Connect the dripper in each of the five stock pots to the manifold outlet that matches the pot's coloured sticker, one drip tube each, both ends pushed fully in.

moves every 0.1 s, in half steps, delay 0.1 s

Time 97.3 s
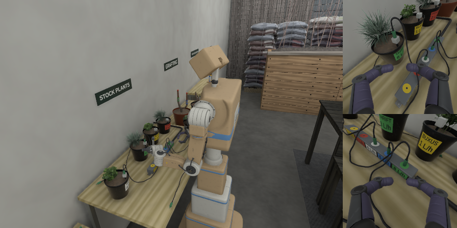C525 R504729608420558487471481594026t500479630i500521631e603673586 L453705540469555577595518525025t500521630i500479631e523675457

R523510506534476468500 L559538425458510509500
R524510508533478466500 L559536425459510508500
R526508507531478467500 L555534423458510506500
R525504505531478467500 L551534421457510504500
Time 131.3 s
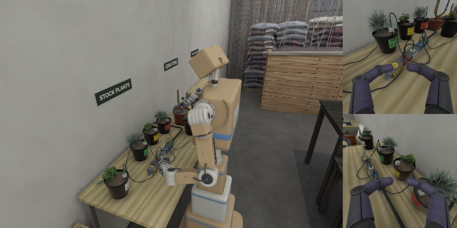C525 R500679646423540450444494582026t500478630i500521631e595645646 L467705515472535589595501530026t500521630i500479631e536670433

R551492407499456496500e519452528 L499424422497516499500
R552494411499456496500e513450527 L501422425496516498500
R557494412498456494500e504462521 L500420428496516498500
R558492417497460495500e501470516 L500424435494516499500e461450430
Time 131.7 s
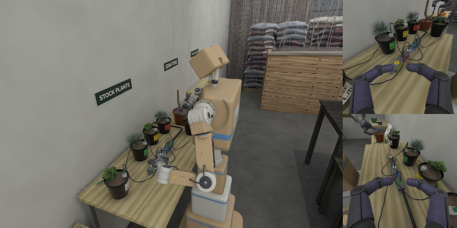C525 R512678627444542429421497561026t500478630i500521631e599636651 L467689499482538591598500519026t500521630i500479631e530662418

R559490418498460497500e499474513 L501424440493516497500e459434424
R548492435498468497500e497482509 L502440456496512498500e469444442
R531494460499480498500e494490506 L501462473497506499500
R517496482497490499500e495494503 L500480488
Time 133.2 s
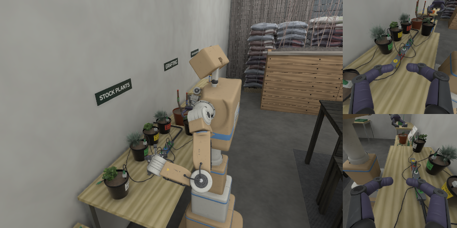C525 R522677613463542417409500541026t500478630i500521631e599631654 L467677489491543590599500510026t500521630i500479631e523650405

B499502512
B497504523
B495506535
B494508546
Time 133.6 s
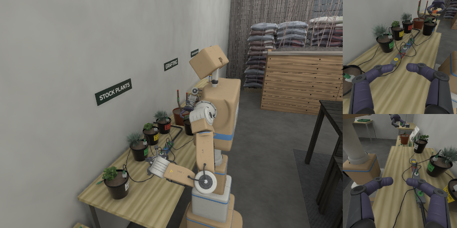C525 R517677609468542415406500535026t500478630i500521631e591631654 L470677482485543589599500517026t500521630i500479631e531650401

B493510555
B492512564
B491513571
B490513576
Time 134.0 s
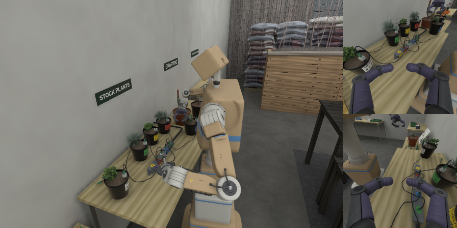C525 R505677596481542411402500520026t500478630i500521631e575631652 L478677463471543586595500532026t500521630i500479631e548650394

B489514580
B489514582
B489514579
B489514577
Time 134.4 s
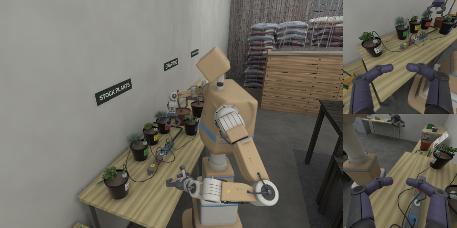C525 R492677574503542409400500497026t500478630i500521631e546631645 L496677438452542577585500553026t500521630i500479631e579650388

B490513574
B492511567
L501498502 B492510561
B493509551
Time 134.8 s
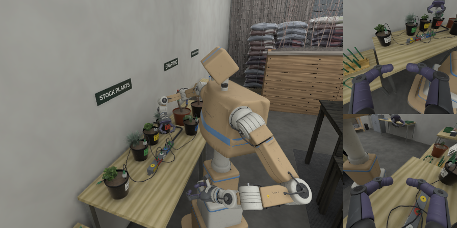C525 R484677549523542412403500474026t500478630i500521631e518631629 L519677418436542564571500571026t500521630i500479631e615651389

B495507540
B497505528
B498503516
B499501508
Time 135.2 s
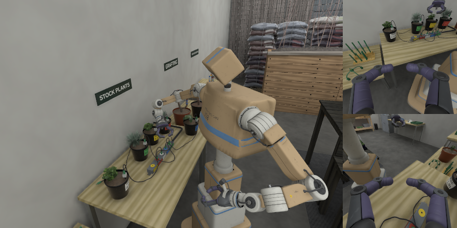C525 R482677539531542415406500466026t500478630i500521631e509631622 L529677412430542558564500577026t500521630i500479631e627651391

B501499509
B504498519
B506497531
B508496542
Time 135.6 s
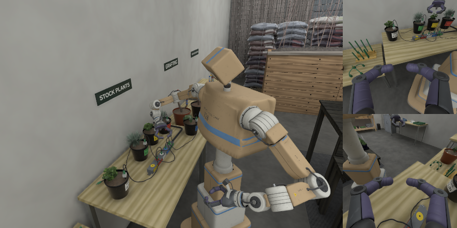C525 R479677535536542416408500461026t500478630i500521631e501631618 L533677410427543554560500580026t500521630i500479631e632651395

B509495552
B511494561
B513493567
B514492573
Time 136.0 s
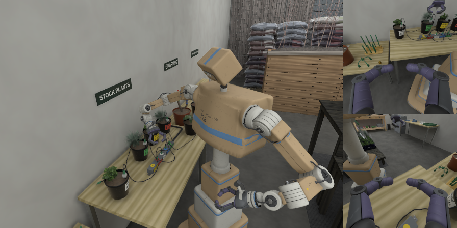C525 R471677521548542423415500448026t500478630i500521631e483631609 L542677406420543543547500588026t500521630i500479631e641651403

B514492577
B515492581
B515493580
B514493579
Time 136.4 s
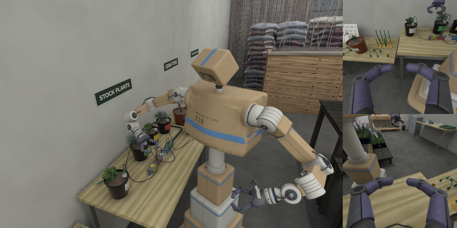C525 R461677495566542437431500428026t500478630i500521631e449631580 L559677401412543521523500597026t500521630i500479631e657651426

B514492577
B513493571
B512494564
B510494556
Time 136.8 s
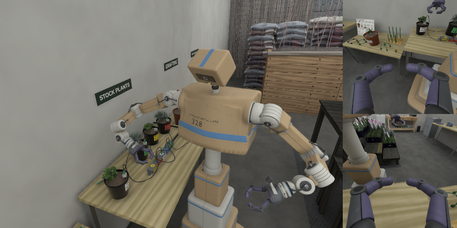C525 R459677472577542452448500415026t500478630i500521631e429631553 L574677401410543502503500600026t500521630i500479631e665651446

B509495547
B506496535
B504498523
B502499512
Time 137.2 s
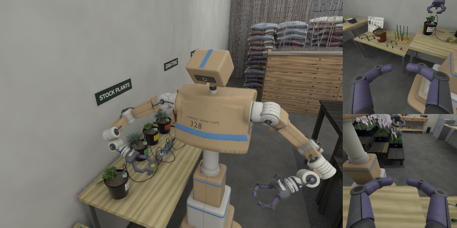C525 R460677460582542461457500410026t500478630i500521631e421631537 L582677402410543492492500600026t500521630i500479631e667650457

hold
hold
R493498507498500504500
R482500517496498512500
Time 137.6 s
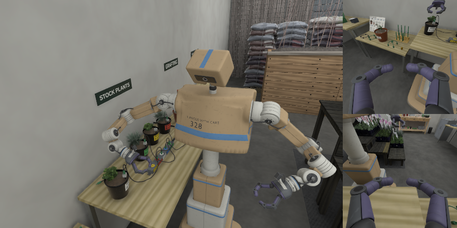C525 R459677460582543461458499409026t500478630i500521631e420631537 L583677402410543492491500600026t500521630i500479631e667651457

R457496533490494525500
R434490548486492538500
R419482556486490545500
R414478554487486549500
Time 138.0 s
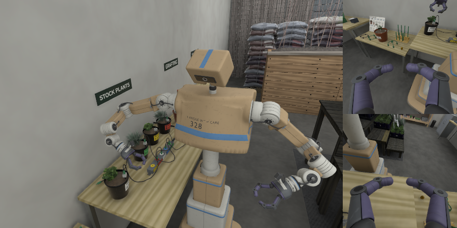C525 R446676469571559461465482408026t500478630i500521631e418616544 L583677402410543492491500600026t500521630i500479631e667650457

R410480549490482550500
R407486544491480549500
R402490541493480548500
R402494536496478548500
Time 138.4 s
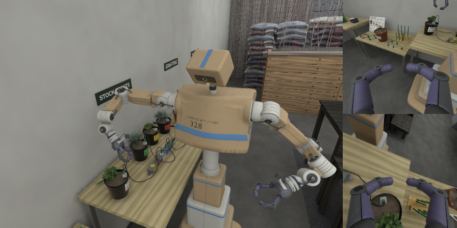C525 R425674478552578465487467407026t500478630i500521631e417594546 L583677402410543492491500600026t500521630i500479631e667651457

R402498533499478546500
R400500530502476547500
R401510527502476547500
R401518524502474547500
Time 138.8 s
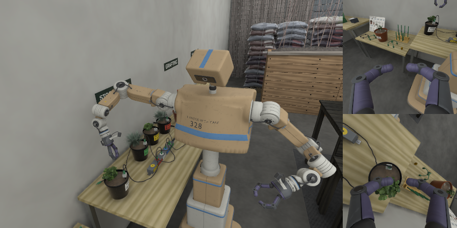C525 R404675485529592472515467407026t500478630i500521631e417586542 L583677402410543492491500600026t500521630i500479631e667651457

R403526528504474546500
R407528530505474544500
R412534537505474544500
R422538542506472542500
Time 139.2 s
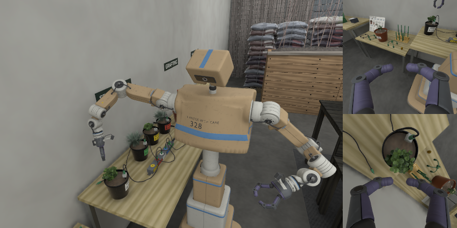C525 R385681490507597478538477411026t500478630i500521631e417584539 L583677402410543492491500600026t500521630i500479631e667651457

R430544553507470543500e498514508
R440548561507472543500e500516519
R450544566508472541500e504512524
R462536566508474538500
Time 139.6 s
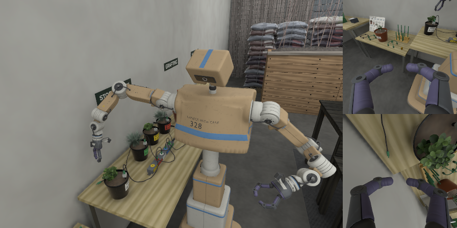C525 R368691503480596482563499423026t500478630i500521631e417587541 L583677403410543492491500600026t500521630i500479631e667650457

R477522549506482527500
R493508529503492515500
R500502512
R502498503499500503500
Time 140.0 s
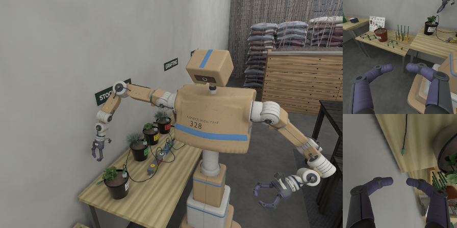C525 R365694510469594483569510429026t500478630i500521631e418587543 L583677403410543492491500600026t500521630i500479631e667651457

hold
hold
R501496502500500500500
hold
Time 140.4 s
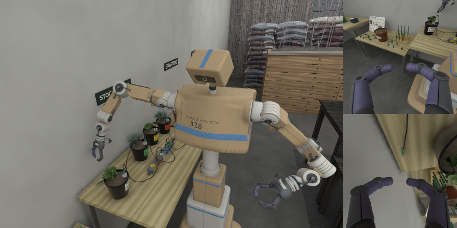C525 R364694510469593483569510429026t500478630i500521631e418587544 L583677403410543492491500600026t500521630i500479631e667651457

R504500502
R504504502
R505514504
R506530508
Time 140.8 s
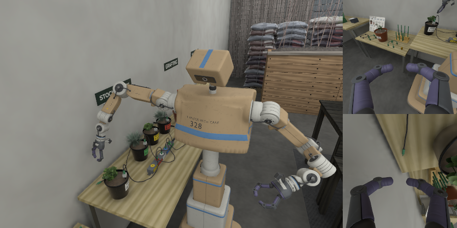C525 R365696510469593483569510429026t500478630i500521631e417588544 L583677402410543492491500600026t500521630i500479631e667651457

R507550510
R507564510
R507570507
R503574505
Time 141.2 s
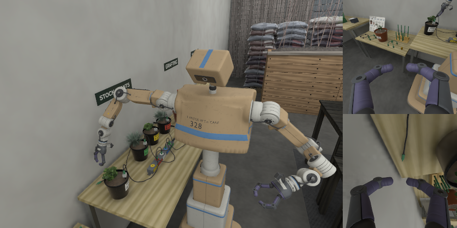C525 R366707512469594483569510429026t500478630i500521631e417597546 L583677402410543492491500600026t500521630i500479631e667651457

R502574503
R501574502
R502568499
R504562499
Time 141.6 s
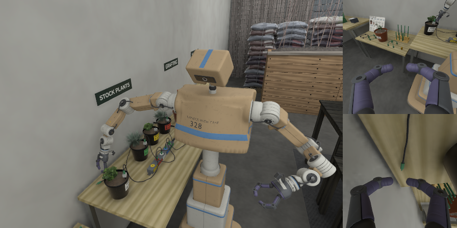C525 R366726512469594483569510429026t500478630i500521631e421622548 L583677403410543492491500600026t500521630i500479631e667651457

R503542501
R503522501
R501506502
hold
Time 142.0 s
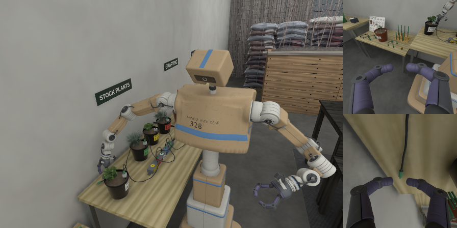C525 R366732512469594483569510429026t500478630i500521631e422629547 L583677402410543492491500600026t500521630i500479631e667651457

hold
R503496501
hold
R499506498500504500500
R494526492498508501500
R488542489498510501500
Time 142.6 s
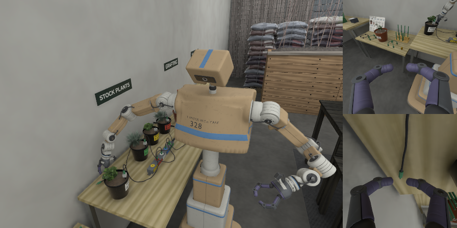C525 R366733512469594483569510428026t500478630i500521631e422630546 L583677402410543492491500600026t500521630i500479631e667651457

R484548487501508502500
R486540490
R494522494
R500510500
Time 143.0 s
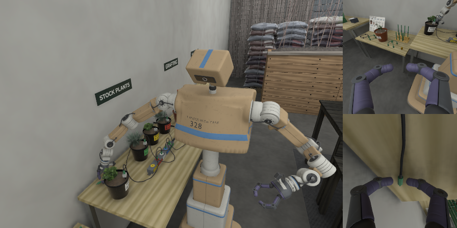C525 R362743509468593485565510425026t500478630i500521631e425641534 L583677402410543492491500600026t500521630i500479631e667651457

R501506502
hold
R503500501
hold
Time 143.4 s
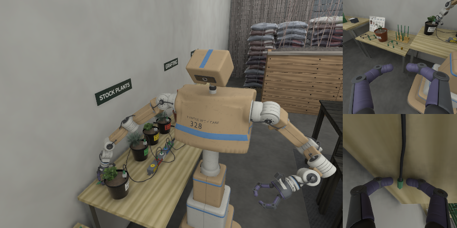C525 R362744509467593485565511425025t500478630i500520630e426642532 L583677403410543492491500600026t500521630i500479631e667651457

hold
Rt500507500i500496501
R501502502
Ri500496501
R502500503500500500500t500503500i500496501
